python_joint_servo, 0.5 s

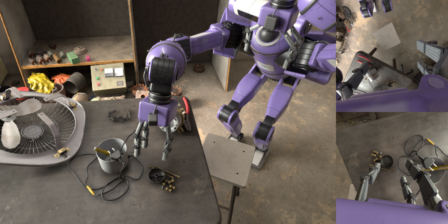R joints 140 41 -61 45 75 -92 -163, 895 -46 825, 31 8 -95, 28 -96 1, 68. L joints 168 71 -69 105 -48 116 -97, 480 93 1006, 0 0 -100, 0 100 0, 128. Torso joints 104. Camera 1259 302 1433, -58 -46 -67, -62 78 0
right.servo_j([2.444, 0.712, -1.056, 0.785, 1.310, -1.602, -2.842])
right.gripper.move(0.068)
left.servo_j([2.935, 1.242, -1.196, 1.839, -0.835, 2.018, -1.694])
left.gripper.move(0.128)
torso.move(0.104)

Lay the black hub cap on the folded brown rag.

right.servo_j([2.428, 0.683, -1.084, 0.774, 1.323, -1.540, -2.839])
left.servo_j([2.931, 1.244, -1.197, 1.842, -0.837, 2.014, -1.695])
torso.move(0.105)
